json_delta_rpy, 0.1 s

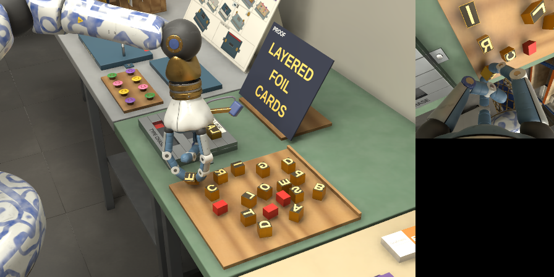R 463 -167 28, -15 -19 -97, -94 -27 20, 27, tips 0 28 103, 16 8 147, -17 8 148. Base. Camera -186 -798 689, 62 56 -54, 65 -76 -4

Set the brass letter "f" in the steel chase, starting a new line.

{"arm": {"position": {"x": 0.6, "y": 0.5, "z": -1.0}, "rotation": {"roll": -1.1, "pitch": 4.7, "yaw": 0.3}, "grip": 0.09}}
